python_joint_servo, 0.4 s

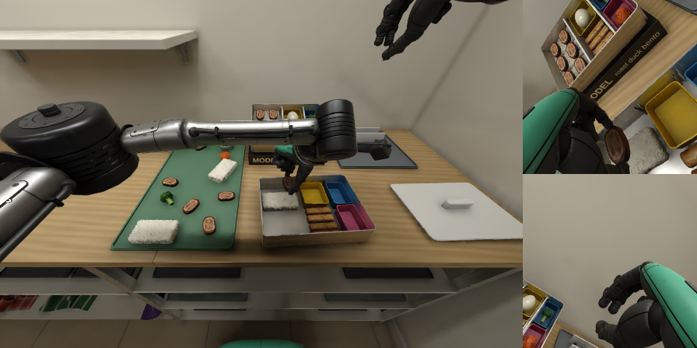R joints 143 70 -99 125 61 -68 62, 526 -222 362, 57 0 -82, 82 -1 57, 14, tips 15 32 124, 24 62 126, 7 62 125, -10 40 66, -21 40 59. L joints 100 7 -88 99 55 -103 85, 470 -75 90, 0 19 -98, -100 -3 -1, 30, tips 15 -14 124, 15 -74 125, 6 -43 72, -10 -41 64, -21 -40 58. Torso joints 224. Base. Head 0 34. Camera 153 -2 401, 74 0 -67, -1 -100 0
right.servo_j([2.488, 1.215, -1.722, 2.173, 1.056, -1.192, 1.075])
right.gripper.move(0.014)
right.move_thumb(0.015, 0.032, 0.124)
right.move_index(0.024, 0.062, 0.126)
right.move_middle(0.007, 0.062, 0.125)
right.move_ring(-0.010, 0.040, 0.066)
right.move_little(-0.021, 0.040, 0.059)
left.servo_j([1.753, 0.125, -1.536, 1.726, 0.954, -1.790, 1.484])
left.gripper.move(0.030)
left.move_thumb(0.015, -0.014, 0.124)
left.move_index(0.015, -0.074, 0.125)
left.move_middle(0.006, -0.043, 0.072)
left.move_ring(-0.010, -0.041, 0.064)
left.move_little(-0.021, -0.040, 0.058)
torso.move(0.224)
base.move(0.000, 0.000, 0.000)
head.move(-0.006, 0.591)

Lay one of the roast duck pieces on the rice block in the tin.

right.servo_j([2.488, 1.216, -1.722, 2.173, 1.056, -1.191, 1.075])
right.gripper.move(0.015)
right.move_thumb(0.015, 0.031, 0.125)
right.move_middle(0.007, 0.061, 0.126)
left.servo_j([1.742, 0.096, -1.544, 1.700, 0.947, -1.803, 1.518])
left.gripper.move(0.015)
left.move_thumb(0.015, -0.016, 0.124)
left.move_index(0.015, -0.071, 0.125)
head.move(-0.005, 0.590)
